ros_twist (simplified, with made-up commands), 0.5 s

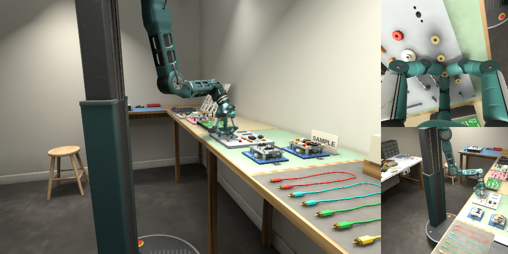R 380 162 17, 0 0 -100, -74 68 0, 8, tips 0 -12 135, 11 6 135, -11 6 135. Base. Camera 154 -867 277, 5 98 -20, 100 -6 -2

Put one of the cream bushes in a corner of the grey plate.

twist: {linear: {x: 0.065, y: -0.204, z: 0.045}, angular: {x: 0.00, y: 0.01, z: 0.30}}
gripper: {position: 0.000}
thumb: {thumb_x: 0.000, thumb_y: 0.000, thumb_z: 0.000}
index: {index_x: 0.000, index_y: 0.000, index_z: 0.000}
middle: {middle_x: 0.000, middle_y: 0.000, middle_z: 0.000}
cmd_vel: {linear: {x: 0.000, y: 0.000}, angular: {z: 0.000}}
